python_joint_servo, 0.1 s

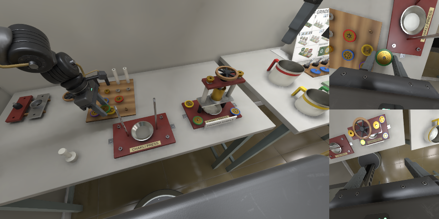R joints -1 147 19 108 -80 58 124, 358 -427 409, 0 0 -100, 0 -100 0, 110. L joints 118 25 -125 106 -45 21 -99, 521 142 113, -1 -26 -96, -100 5 -1, 46. Torso joints 666. Base. Camera 124 -18 536, 61 -15 -78, -24 -97 0
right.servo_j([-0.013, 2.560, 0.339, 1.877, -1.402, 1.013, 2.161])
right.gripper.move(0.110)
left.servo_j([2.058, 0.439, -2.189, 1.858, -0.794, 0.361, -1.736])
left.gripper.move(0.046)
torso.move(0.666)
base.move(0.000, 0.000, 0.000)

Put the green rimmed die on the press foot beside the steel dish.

right.servo_j([-0.013, 2.559, 0.338, 1.876, -1.402, 1.012, 2.160])
left.servo_j([2.104, 0.522, -2.161, 2.071, -0.820, 0.288, -1.627])
left.gripper.move(0.038)
